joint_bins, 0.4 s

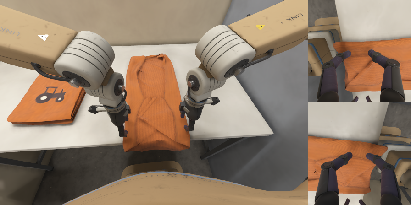R joints 113 17 -108 127 -70 7 17, 298 -152 858, 2 -1 -100, -100 -3 -2, 33, tips 0 -26 146, 0 24 147. L joints 113 4 -107 116 -68 10 19, 305 84 858, 3 0 -100, 100 -3 3, 41, tips 0 29 146, 0 -29 146. Torso joints 428. Base. Head -6 54. Camera 100 -8 1286, 57 -6 -82, -10 -99 0

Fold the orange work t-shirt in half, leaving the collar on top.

155 128 119 113 134 131 85 89 128 125 127 128 130 127 148 131 127 115 123 128 86 88 128 128 128 128 128 128 127 128 128 128 128 128
